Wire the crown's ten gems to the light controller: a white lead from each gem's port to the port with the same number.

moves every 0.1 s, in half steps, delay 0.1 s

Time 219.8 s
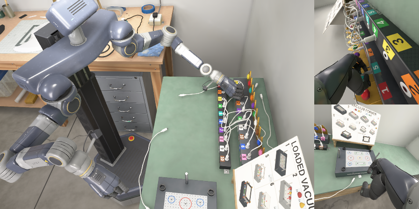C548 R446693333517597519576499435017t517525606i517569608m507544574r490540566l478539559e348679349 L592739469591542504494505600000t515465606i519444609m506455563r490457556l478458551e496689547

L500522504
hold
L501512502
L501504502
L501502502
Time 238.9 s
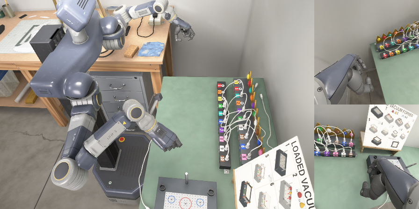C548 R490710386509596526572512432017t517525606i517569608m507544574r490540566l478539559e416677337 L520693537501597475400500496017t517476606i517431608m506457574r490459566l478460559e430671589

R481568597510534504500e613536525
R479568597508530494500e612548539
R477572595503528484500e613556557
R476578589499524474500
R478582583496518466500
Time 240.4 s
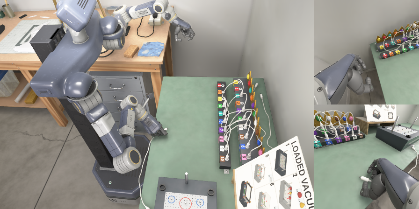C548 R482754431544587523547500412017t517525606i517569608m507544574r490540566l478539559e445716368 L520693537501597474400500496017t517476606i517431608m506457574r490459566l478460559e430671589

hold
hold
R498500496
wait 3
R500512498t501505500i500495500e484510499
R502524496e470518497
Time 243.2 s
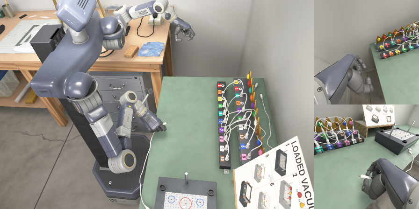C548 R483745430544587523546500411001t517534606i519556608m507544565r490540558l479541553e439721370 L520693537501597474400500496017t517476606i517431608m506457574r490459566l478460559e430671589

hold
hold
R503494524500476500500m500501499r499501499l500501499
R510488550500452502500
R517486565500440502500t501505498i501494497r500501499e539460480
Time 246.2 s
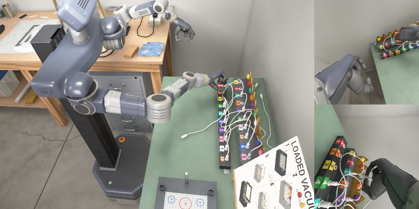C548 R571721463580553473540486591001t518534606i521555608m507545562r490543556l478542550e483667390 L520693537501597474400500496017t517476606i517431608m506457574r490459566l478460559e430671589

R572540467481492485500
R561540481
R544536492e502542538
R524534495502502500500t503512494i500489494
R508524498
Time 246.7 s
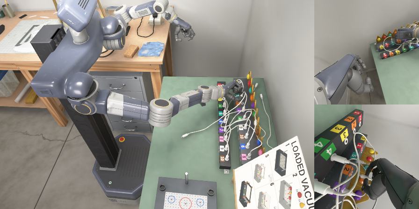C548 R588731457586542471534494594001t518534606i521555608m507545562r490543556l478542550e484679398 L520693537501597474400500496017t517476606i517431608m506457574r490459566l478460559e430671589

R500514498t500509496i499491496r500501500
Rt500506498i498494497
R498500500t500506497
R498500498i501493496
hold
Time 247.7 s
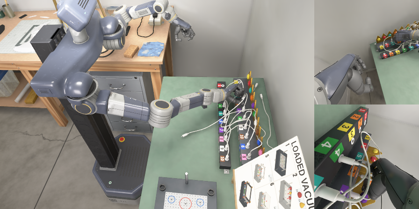C548 R589735456586542471535494593001t517534607i519555609m507545562r490543556l478542550e483682399 L520693537501597474400500496017t517476606i517431608m506457574r490459566l478460559e430671589

hold
R500500498
R498502498
R498504500
R498504500
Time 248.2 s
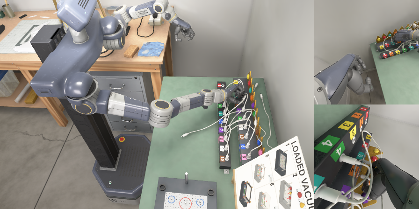C548 R590736456586542471535494593001t517534607i519555609m507545562r490543556l478542550e483683400 L520693537501597474400500496017t517476606i517431608m506457574r490459566l478460559e430671589

R496504498
R496504498
R498504498
Rt501508497i501492496
Rt501509496i501491495
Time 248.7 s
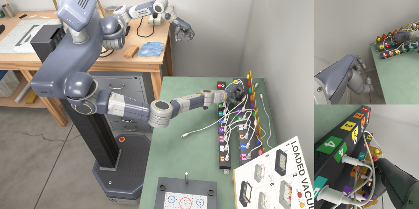C548 R590737456586542471535494593001t517534606i519555609m507545562r490543556l478542550e483684400 L519693537501597474400500496017t517476606i517431608m506457574r490459566l478460559e430671589

Rt502510495i502490494
Rt502511494i502489493
R496502498t502514492i503486491l500500501
R494506500t503519489i503482487
R492512498t503520488i501481486
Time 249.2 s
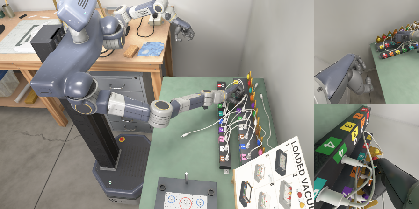C548 R590737456586542471535494593001t516535606i520555609m507545562r490543556l478542551e483685400 L520693537501597474400500496017t517476606i517431608m506457574r490459566l478460559e430671589

R492516498i503481486
R494518498l501500500
R496522498
R496522498
hold
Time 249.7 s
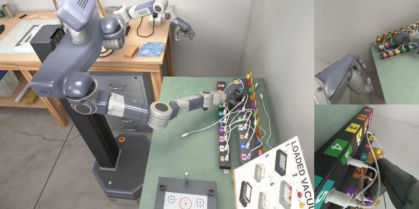C548 R590739456586541470535493593000t515535606i519556609m507545562r490543556l478542551e482688401 L519693537501597474400500496017t517476606i517431608m506457574r490459566l478460559e430671589

R496518498
R496510498
R496502500
R496500500
hold
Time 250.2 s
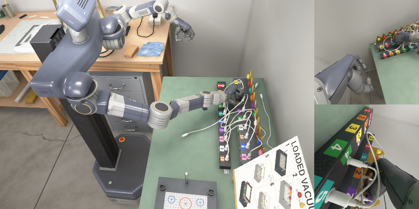C548 R590739456586542471535494593000t515535606i519555609m507545562r490543556l478542551e482687400 L520693537501597474400500496017t517476606i517431608m506457574r490459566l478460559e430671589

hold
R496500500
R496498500t504513494i503488491m500499503r500499502l500499501
Rt502500498i500502497m500499506r500498505l501499502
R496498500t501492500i499513499m500498508r500496507l501498507
R494496500t500490500i498514499r500498507
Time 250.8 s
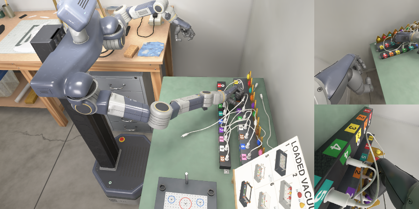C548 R590739456586542471535494593001t517534606i519557607m507544567r490542559l479541553e482686400 L520693537501597474400500496017t517476606i517431608m506457574r490459566l478460559e430671589

R492492502t500490502i498512501m500500503l500499505
R484486505t500496501m499500504r500501503l500499502
R474482509i499505501r500500502
R461476512l500500501
R453472512i500499500e503466476 L498500492500502500500
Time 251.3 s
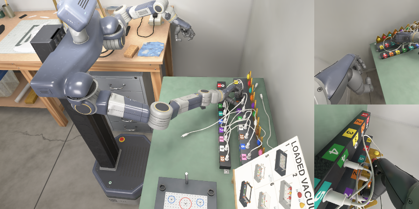C548 R586736458586542471535494594018t517525607i517571608m506543574r490540566l479539559e482682396 L520693537501597474400500496017t517476606i517431608m506457574r490459566l478460559e430671589

R449466512e503460478 L494510466498510500500
R449462512i500498500 L493524434496520502500
R442460501506506504500 L492534408494528504500
R431458487512512507500i500499500 L491540394494532504500e558522489
R415448478516516509500 L489542388492536504500e561522485
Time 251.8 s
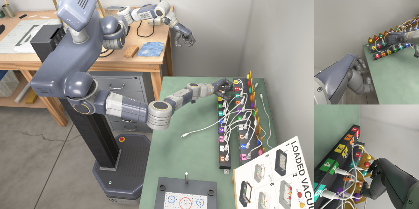C548 R571726460584545470538491592017t517525607i517570608m506543574r490540566l479539560e482673387 L518699522494596471401498513017t517476606i517431608m506457574r490459566l478460559e439675588

R403438473521518511500e481462445 L489540386492536504500e569526479
R400438461525522513500e475466441 L489540386492536504500e577528470
R403444445527526515500e469476435 L491542386492536504500e578530464
R416454422531530517500e456486426 L491542386492538504500e580530456
R429460405535534518500e444492419 L491542386492538502500e578532448
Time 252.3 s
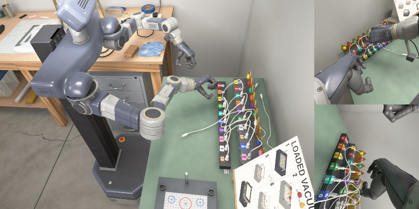C548 R545712450572561466556478580017t517525607i517569608m506543574r490540566l479539560e474665369 L515711491479593469411496546017t517476606i517431608m506457574r490459566l478460559e460682579

R437468395537536520500e432496415 L491544386492536504500e575532442
R441470391539536520500e420498416 L489542386490536504500e573532432
R443472389539536520500e408498418 L489542386490536504500e570532425
R443472387541538522500e396498425 L489542386492536502500e566532415
R445472387541538522500e387498431 L491544386492536502500e560530409
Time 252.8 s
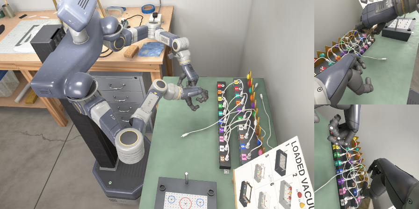C548 R527705421548583472582468547017t517525607i517569608m506543574r490540566l479539560e450665347 L513723460464589472433497575017t517476606i517431608m506457574r490459566l478460559e480691560

R445472387541538522500e379498444 L491546388492534502500e551528403
R445474387541538522500e374498456 L491556396494528502500e539532404
R443474389541538522500e372500468 L491566404494520502500e528534407
R443474389541538522500e375504482 L490578420496512502500e512536421
R443474391539536520500e384508494 L493582438498506500500e501536434
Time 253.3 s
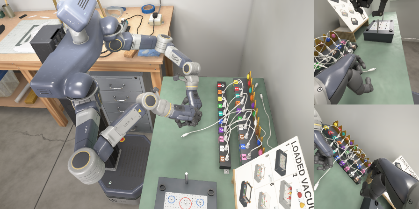C548 R511699391523597496597477504017t517525607i517569608m506543574r490540566l479539560e415665336 L510739431455587478456499590017t517476606i517431608m506457574r490459566l478460559e489699535

R443476395535532520500e400510503 L496574454e496530450
R445480402533530518500e416508508 L496558468
R454482418529526515500 L497532484
R465486438523520513500 L500510496
R480492467 L500500502
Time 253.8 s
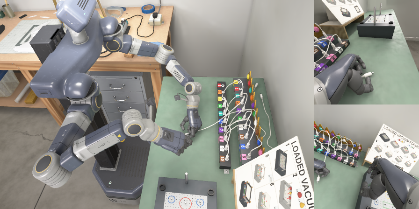C548 R497694365510597522596497472017t517525607i517569608m506543574r490540566l479539560e394668337 L509754421454586479457500590017t517476606i517431608m506457574r490459566l478460559e488704526

R494496490502504502500
hold
hold
hold
hold
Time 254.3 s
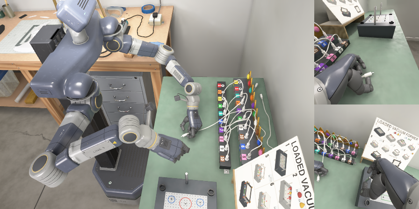C548 R496693363509597525595500469017t517525607i517569608m506543574r490540566l479539560e393668338 L509754421455587479457500590017t517476606i517431608m506457574r490459566l478460559e488704526

R498498504
R498498506 L500496504
hold
L498498502
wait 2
L500512502t500496500i500505500
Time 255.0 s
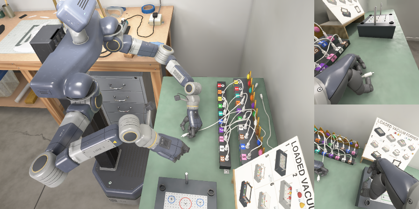C548 R496693363509597525595500469017t517525607i517569608m506543574r490540566l479539560e394668338 L509754421455587479457500590017t517476606i517431608m506457574r490459566l478460559e488704526

L500524502500502500500
L500522502i500505500
L498516502t501498500i501505500
Lt501498500i501505500
Lt500498500i500505500
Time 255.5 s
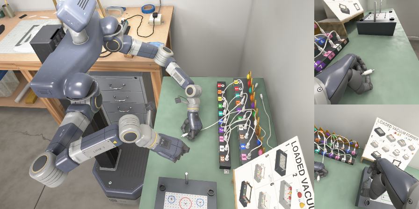C548 R496693363509597525595500469017t517525607i517569608m506543574r490540566l479539560e394668338 L509759421454586479458500591008t518471606i518438608m507457574r490459566l478460559e487707525

Lt499497500i500505500
Lt500496500i501505500
Lt500496500i501505500
Lt500496500i500503500
Lt500497498i500504497m500500499
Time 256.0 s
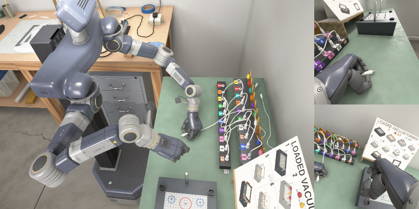C548 R496693363509597525595500469017t517525607i517569608m506543574r490540566l479539560e394668338 L509759421454587479458500591002t518467607i519444609m507457574r490459566l478460559e487707525

Lt501492496i502509495m500500497r500500497l501500498
L500492502t501488494i502512493
L500482502t501492497i502509496m500500497r500500497l501499497
L498470502t500495497i498506497m500500497r500500497
L498460502m500500497l501500498
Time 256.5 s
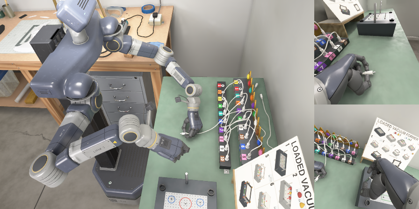C548 R496693363509597525595500469017t517525607i517569608m506543574r490540566l479539560e394668338 L509756422454587479458500591000t517466607i521445608m507457570r490459562l479460556e488705526

L498454502m500500497r500500497l500500498e512478507
L498454502i501506497m500500497l500500498e512476507
L498462502m500500497r500499497l500500498e510480504
L498472500
L498484502m500500497r500499497l500499498
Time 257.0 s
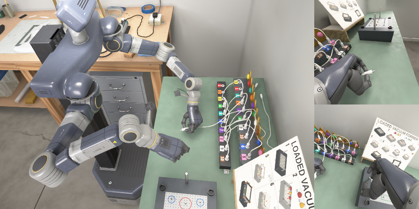C548 R496693363509597525595500469017t517525607i517569608m506543574r490540566l479539560e394668338 L509745421455587479458500591000t517466606i519445608m507457566r490459558l479460553e490700527

L498492502
hold
Lm500499499r499499499l500499499
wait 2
L513484527507500478500
L531470553516500455500
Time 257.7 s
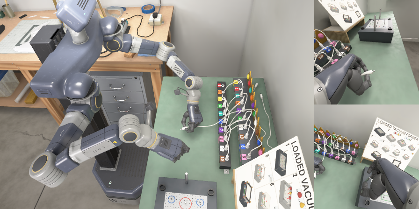C548 R496693363509597525595500469017t517525607i517569608m506543574r490540566l479539560e394668338 L510744422456587480458500591001t517466606i519445608m507456563r490458556l478458551e491698529

L543460572521502441500t501494497i501507496m500499500r500499500e515432555
L546458582525504437500t501493497i502508496e511426556
L550456586525506435500t501492496i502509495e501432558
L550458584525508433500t501491495i502510494e493444556
L550462586523512433500t501489494i501511493e483456559
